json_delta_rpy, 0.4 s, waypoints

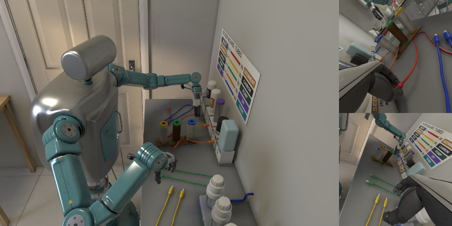R 421 -192 185, 0 -1 -100, 42 91 -1, 58, tips 15 10 124, 21 83 125, 4 83 125. L 520 432 51, 13 2 -99, -20 98 0, 8, tips 15 -36 124, 20 -60 125, 5 -59 125. Base. Camera 511 -812 928, -10 81 -58, 99 15 3

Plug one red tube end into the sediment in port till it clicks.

{"right": {"position": {"x": -0.3, "y": 0.0, "z": 0.1}, "rotation": {"roll": 0.1, "pitch": 0.0, "yaw": 0.0}, "thumb": {"thumb_x": 0.2, "thumb_y": 0.0, "thumb_z": 0.0}, "index": {"index_x": 0.1, "index_y": 0.4, "index_z": -0.1}, "middle": {"middle_x": 0.0, "middle_y": -0.1, "middle_z": 0.0}}, "left": {"position": {"x": 19.1, "y": 4.6, "z": -4.5}, "rotation": {"roll": 0.4, "pitch": -0.2, "yaw": 0.0}, "grip": 0.00, "thumb": {"thumb_x": 4.0, "thumb_y": -37.0, "thumb_z": -20.0}, "index": {"index_x": -0.5, "index_y": 24.8, "index_z": -11.6}, "middle": {"middle_x": -0.1, "middle_y": 14.5, "middle_z": -6.9}}, "base": {"forward": -0.1, "left": 0.2, "turn_left": 0.0}}
